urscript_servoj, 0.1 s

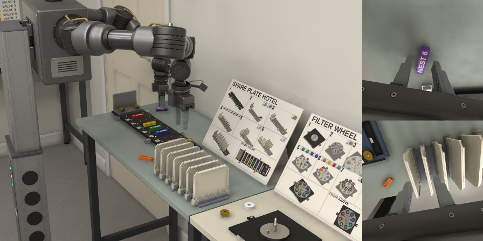R joints 104 61 -118 126 -73 -4 -35, 396 -391 197, 0 0 -100, 13 -99 0, 40. L joints 79 23 -116 70 -59 0 -50, 571 251 27, -1 0 -100, -17 -99 0, 36. Torso joints 881. Base. Camera -341 -2093 947, 37 85 -37, 92 -40 0
servoj([1.8069, 1.0671, -2.0540, 2.1997, -1.2823, -0.0696, -0.6062]) # right
rq_move(162) # right
servoj([1.3769, 0.3974, -2.0165, 1.2213, -1.0286, 0.0045, -0.8723]) # left
rq_move(171) # left
set_torso([0.881])
set_base([0.000, 0.000, 0.0000])

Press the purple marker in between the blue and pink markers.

servoj([1.8069, 1.0669, -2.0540, 2.2007, -1.2823, -0.0699, -0.6051]) # right
servoj([1.3570, 0.3943, -2.0194, 1.2039, -1.0052, -0.0049, -0.8831]) # left
rq_move(255) # left
set_base([0.000, 0.000, 0.0002])
